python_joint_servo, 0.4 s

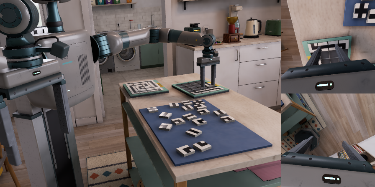R joints -7 114 17 123 -65 85 -143, 397 -450 259, 0 0 -100, 0 -100 0, 128. L joints 102 81 -110 83 -88 82 -40, 492 686 65, 0 1 -100, -66 -75 -1, 60. Torso joints 658. Base. Camera 817 -776 509, -45 84 -31, 89 45 -7
right.servo_j([-0.122, 1.989, 0.292, 2.144, -1.134, 1.481, -2.503])
right.gripper.move(0.128)
left.servo_j([1.774, 1.410, -1.918, 1.441, -1.529, 1.438, -0.697])
left.gripper.move(0.060)
torso.move(0.658)
base.move(0.000, 0.000, 0.000)

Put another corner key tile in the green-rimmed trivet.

right.servo_j([-0.121, 1.988, 0.292, 2.145, -1.134, 1.481, -2.503])
left.servo_j([1.749, 1.328, -1.892, 1.688, -1.545, 1.429, -0.350])
